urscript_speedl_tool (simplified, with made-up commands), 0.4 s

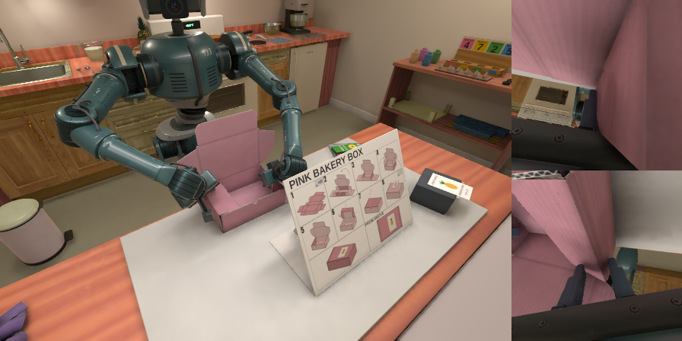R -164 530 572, 3 75 66, -77 44 -46, 34. L 29 579 695, -36 70 62, -86 0 -51, 2. Base. Camera 1426, -1 61 79, 100 1 0

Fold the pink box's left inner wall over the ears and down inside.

right: speedl(in_tool([0.014, 0.008, 0.019, -0.19, -0.03, 0.12]), a=5)
right: rq_move(176)
left: speedl(in_tool([0.000, 0.000, 0.000, 0.00, 0.00, 0.00]), a=5)
left: rq_move(247)
set_base([0.000, 0.000, 0.000])
